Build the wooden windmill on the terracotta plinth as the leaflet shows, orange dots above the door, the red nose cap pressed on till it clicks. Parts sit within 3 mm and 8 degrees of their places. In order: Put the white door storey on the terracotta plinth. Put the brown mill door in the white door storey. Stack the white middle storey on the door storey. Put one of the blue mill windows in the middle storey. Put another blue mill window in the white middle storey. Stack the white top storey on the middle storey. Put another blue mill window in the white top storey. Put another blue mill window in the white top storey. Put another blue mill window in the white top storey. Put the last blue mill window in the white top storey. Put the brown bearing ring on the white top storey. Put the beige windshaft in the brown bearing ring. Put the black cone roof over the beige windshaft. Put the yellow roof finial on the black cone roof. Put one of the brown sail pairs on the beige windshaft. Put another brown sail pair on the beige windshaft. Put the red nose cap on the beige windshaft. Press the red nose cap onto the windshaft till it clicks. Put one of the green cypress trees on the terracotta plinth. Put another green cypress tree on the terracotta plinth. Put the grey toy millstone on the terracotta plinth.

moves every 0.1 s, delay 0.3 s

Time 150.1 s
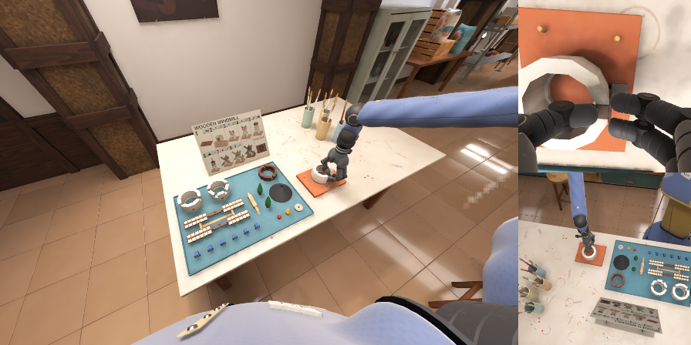C548 R593674405499600501545501411011t500482659i515515660m485515660e659539330 E497547

Rt500504498i500497499m500498499
Rt500500499i500499500m500499500
Rt500498500i500502500m500502500
Rt500497500i500503500m500503500
Rt500496500i500505500m500505500
Rt500498500
Ri500503500
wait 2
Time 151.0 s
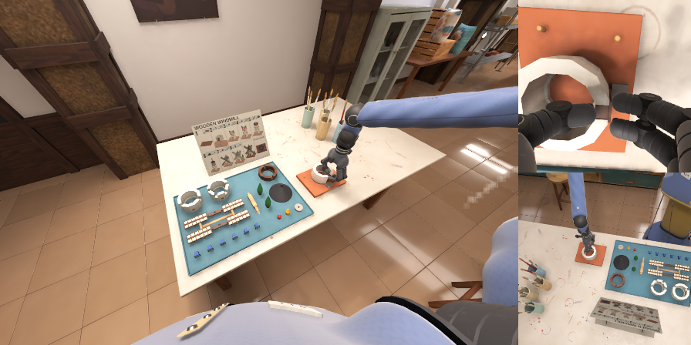C548 R593674405499600501545501411016t500479659i515517660m485517660e659539331 E497547

hold
R499487499
R498475499
R493472498e500487498
R487476497t500497500i500503500m500504500
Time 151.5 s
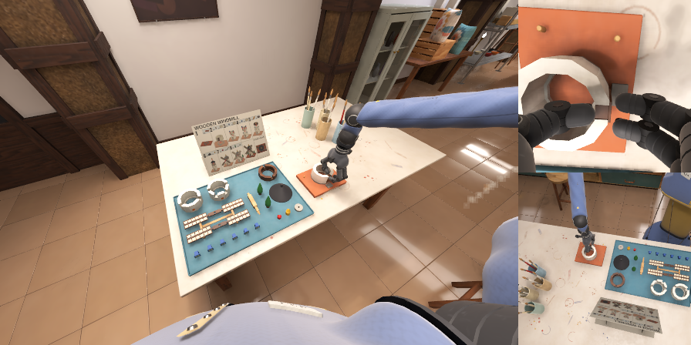C548 R593674405499600501545501411019t500478659i515520660m485520660e659539330 E497547

R475481496t500488502i500512500m500512500
R463487493t500483505i500520509m500520509
R456492492t500480514i500520516m500520516
R452495491t500473516i500526516m500526516e475497523
